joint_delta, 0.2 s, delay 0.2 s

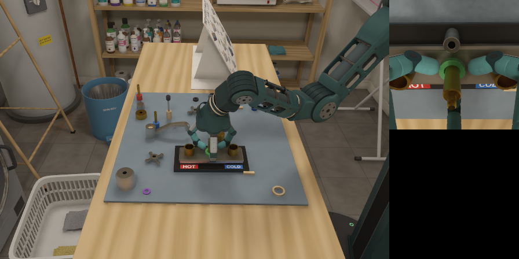R joints -37 35 85 -31 -92 -136, 522 259 40, 0 0 -100, -96 27 0, 38, tips 0 -28 136, 23 14 137, -24 14 136. Torso joints 699. Base. Camera 390 1001 680, 19 -78 -60, -97 -25 1

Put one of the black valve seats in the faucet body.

R509541556494419451501t500499500i500500500m500500500
